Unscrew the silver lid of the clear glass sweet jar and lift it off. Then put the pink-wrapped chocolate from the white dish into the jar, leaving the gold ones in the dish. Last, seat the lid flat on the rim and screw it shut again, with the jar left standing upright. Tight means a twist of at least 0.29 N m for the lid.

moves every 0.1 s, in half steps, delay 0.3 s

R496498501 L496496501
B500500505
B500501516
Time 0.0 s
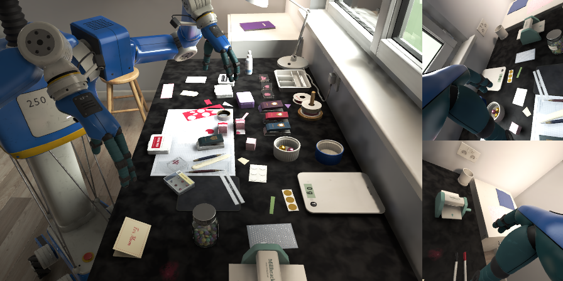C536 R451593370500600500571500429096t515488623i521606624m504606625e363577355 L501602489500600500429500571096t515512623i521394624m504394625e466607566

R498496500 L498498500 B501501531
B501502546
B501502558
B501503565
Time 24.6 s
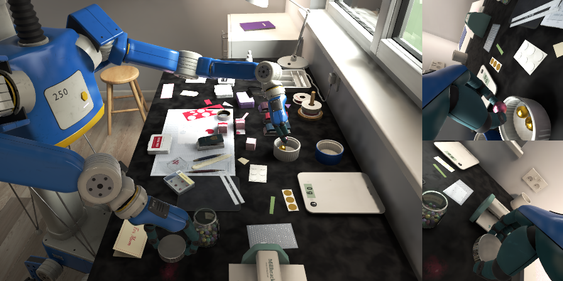C536 R475640360500600500600500493048t516514624i522577625m504579625e375557353 L554656477536593498505501600008t515469624i516438625m506455563e472619545

L432464412498488513500
L432466412498488513500t502487497
L432470412498490513500
L432474412498490513500
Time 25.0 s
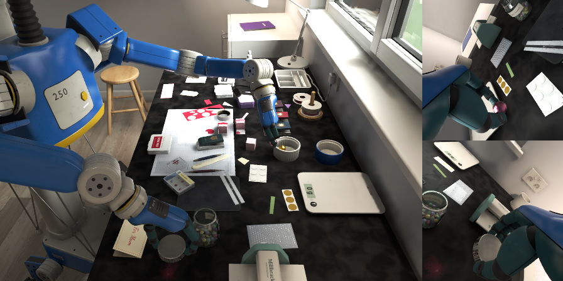C536 R475640360500600500600500493048t516514624i522577625m504579625e375557353 L540647459529596499497502600008t515469624i516438625m506455563e473617542

L430476411498488513500
L432478412498488513500
L432480412496488513500
L430484413496488513500
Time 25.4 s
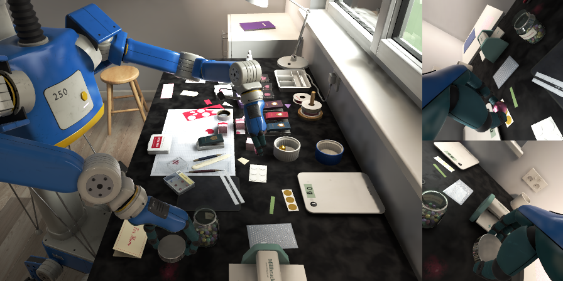C536 R475640360500600500600500493048t516514624i522577625m504579625e375557353 L526643441520598500489502599008t516469624i516437625m506455563e474616532

L430488413498488513500
L430490411498488513500
L432494410498488513500
L432498410498488513500
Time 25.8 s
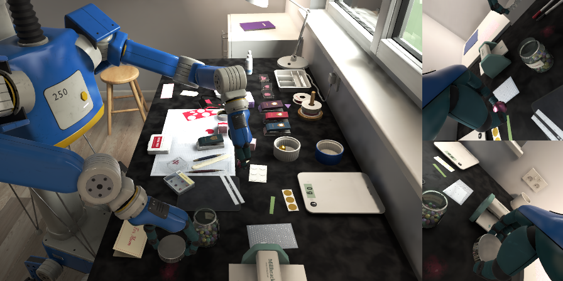C536 R475640360500600500600500493048t516514624i522577625m504579625e375557353 L513640423512599500480502598008t516469624i516437625m506455563e474616520

L432506414498490511500
L436516422497492509500
Rt501533492i498479495m501488498 L443524431497494507500
L459532452
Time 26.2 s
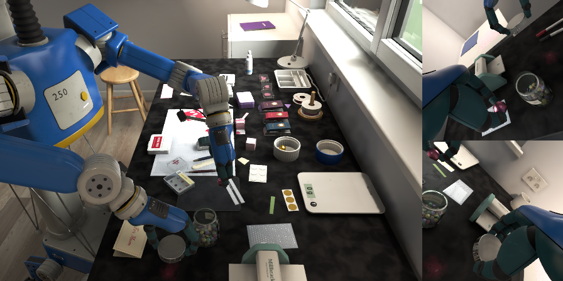C536 R475640360500600500600500493048t516514624i522577625m504579625e375557353 L499640405503600500472501596008t516469624i516437625m506455563e471615505

L477536475
L491532493
L498520500
L498508502
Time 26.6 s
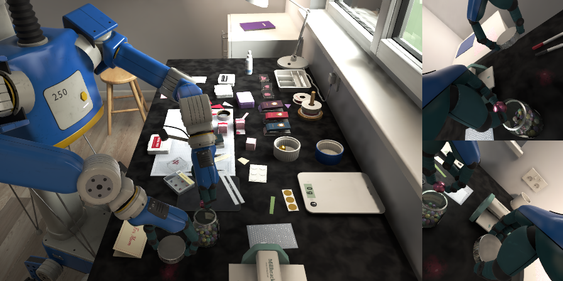C536 R475640360500600500600500493048t515514624i521577625m504579626e376557353 L491646394500600500470500595008t516469624i516437625m506455563e467616497

Le502494500
hold
hold
hold
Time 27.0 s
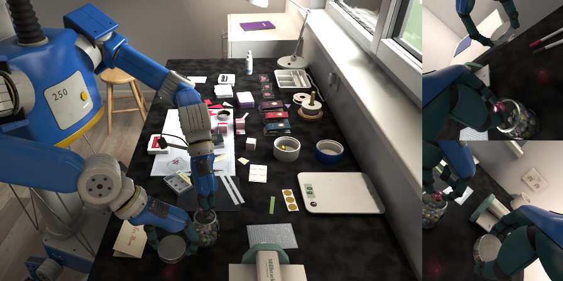C536 R475640360500600500600500493048t515514624i521577625m504579626e376557353 L490650394500600499470501595008t516469624i516437625m506455563e466618497

hold
L501496504
L501496506
hold
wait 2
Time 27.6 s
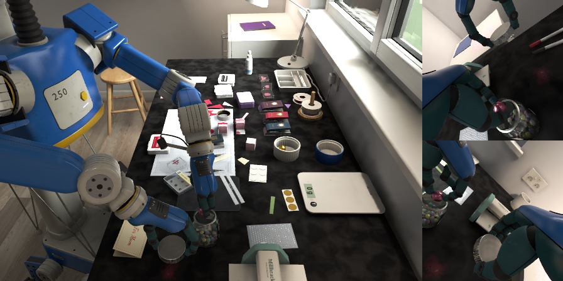C536 R475640360500600500600500493048t515514624i521577625m504579626e376557353 L490650394500600499470501595008t516469624i516437625m506455563e467618497

Lt501490497i501508498
Lt500497499i500503499
Lt500501500i500499500
Lt500503500i500497500
Lt500505500i500495500
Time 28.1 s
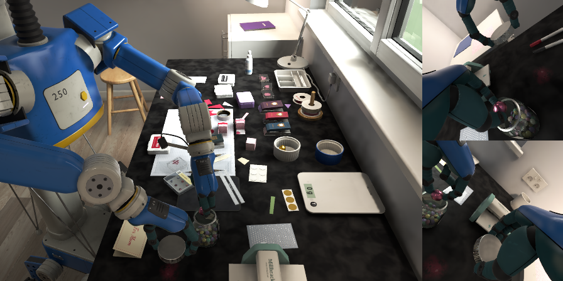C536 R475640360500600500600500493048t515514624i521577625m504579626e376557353 L491650394500600499470501595008t516469624i516437625m506455563e467618497

Lt500507500i500493500m500501505
Lt500505500i500496500m500502507
Lm500501509
Lm500500506
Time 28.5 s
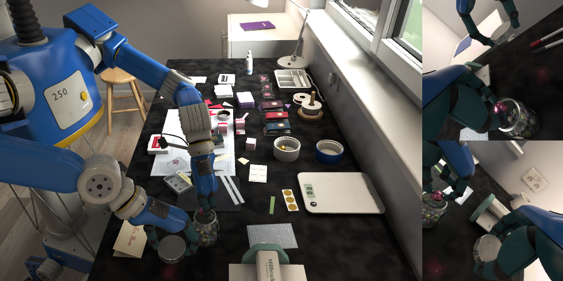C536 R475640360500600500600500493048t515514624i521577625m504579626e376557353 L491650394500600499470501595014t516473625i515433625m506455563e467618497

Rt503533492m501487497 L505496507497498507500m500499504
L512494512493494516500
L526494522487490529500m500500502
L536492530479488540500
